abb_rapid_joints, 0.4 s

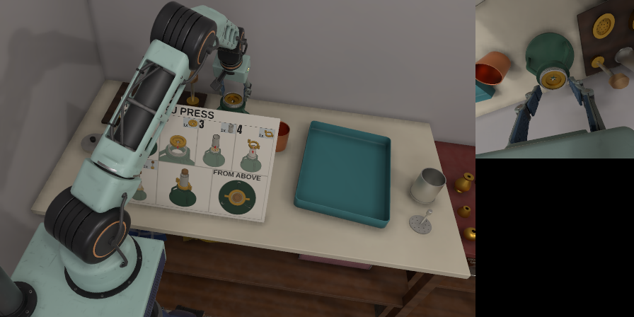R joints 28 45 17 83 -15 31 1, 690 -176 145, 39 -4 -92, 14 99 1, 68. Torso joints 377. Base. Camera -319 -268 964, 67 4 -75, 13 -99 6
MoveAbsJ [27.6,45.3,17.0,83.0,-14.7,31.0,1.2], vmax, fine, tool0;
g_MoveTo 67.8;
Set_torso [377.2];
Set_base [0.0,0.0,0.0];

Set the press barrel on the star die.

MoveAbsJ [27.2,44.0,17.1,82.7,-14.7,32.5,1.1], vmax, fine, tool0;
